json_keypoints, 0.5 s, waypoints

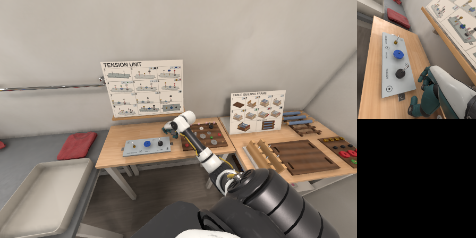R 503 -319 869, 0 0 -100, 93 36 0, 25, tips 17 20 107, 16 75 108, 6 44 74, -10 40 66, -21 40 59. Base. Head -37 41. Camera 69 -55 1483, 59 -45 -67, -60 -80 1
{"arm": {"points": [502.5, -320.1, 988.9, 481.9, -327.6, 868.8, 523.5, -311.4, 869.0], "thumb": [16.5, 19.7, 106.5], "index": [16.2, 75.0, 107.9], "middle": [6.1, 43.6, 74.2], "ring": [-9.8, 40.1, 65.9], "little": [-21.2, 39.6, 59.3]}, "base": [0.0, 0.0, 0.000], "head": [-0.642, 0.719]}

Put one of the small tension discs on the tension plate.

{"arm": {"points": [418.9, -496.6, 968.4, 399.5, -504.1, 848.3, 438.3, -487.4, 848.5], "thumb": [16.4, 20.7, 106.0], "index": [16.3, 72.8, 107.5], "middle": [6.1, 43.7, 74.5], "ring": [-9.8, 40.6, 66.1], "little": [-21.2, 38.6, 59.3]}, "base": [0.1, 0.2, 0.000]}
